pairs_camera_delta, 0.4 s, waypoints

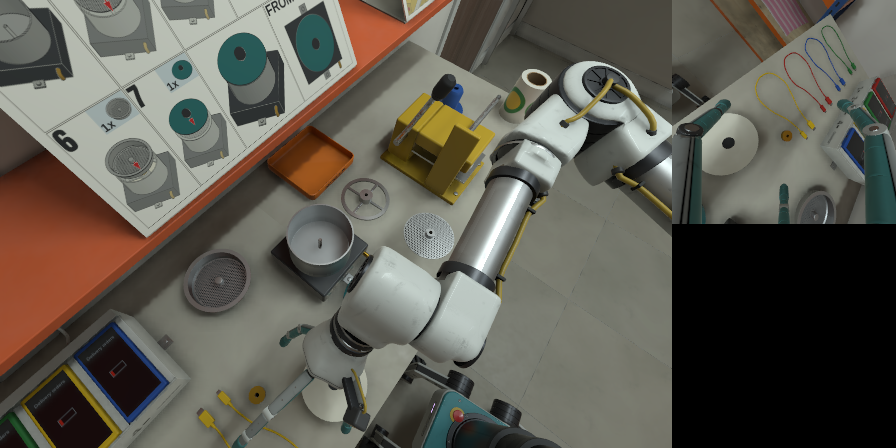R -69 276 500, -43 70 57, -87 -48 -6, 175, tips 0 -96 200, 83 48 200, -83 48 200. Camera 725, 5 -45 -89

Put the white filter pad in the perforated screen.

position x=+51 y=+2 z=+31 rotation rx=+13.0 ry=+23.9 rz=+0.6 thumb thumb_x=+0 thumb_y=+0 thumb_z=+0 index index_x=+0 index_y=+0 index_z=+0 middle middle_x=+0 middle_y=+0 middle_z=+0
